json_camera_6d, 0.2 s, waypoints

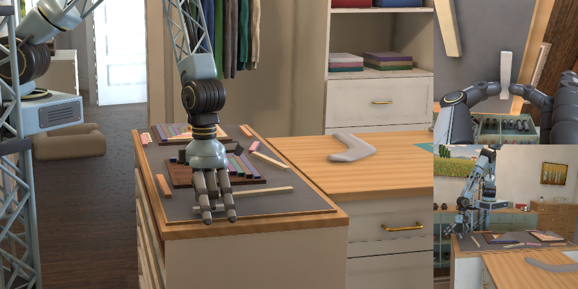R -27 156 1523, 2 98 19, 30 18 -94, 12, tips 0 -20 158, 30 115 165, 0 15 160, -30 119 162. Base. Camera 575, 0 -97 -26
{"arm": {"position": [-0.027, 0.156, 1.523], "rotation": [0.955, -0.074, 0.287, 0.296, 0.178, -0.938], "gripper": 0.012, "thumb": [0.000, -0.020, 0.158], "index": [0.030, 0.115, 0.165], "middle": [0.000, 0.015, 0.160], "ring": [-0.030, 0.119, 0.162]}, "base": [0.000, 0.000, 0.000]}

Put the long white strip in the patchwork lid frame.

{"arm": {"position": [-0.028, 0.138, 1.519], "rotation": [0.955, -0.074, 0.287, 0.296, 0.177, -0.939], "gripper": 0.000, "thumb": [0.000, -0.017, 0.157], "index": [0.030, 0.116, 0.164], "middle": [0.000, 0.012, 0.158], "ring": [-0.030, 0.113, 0.166]}, "base": [0.000, 0.000, 0.000]}
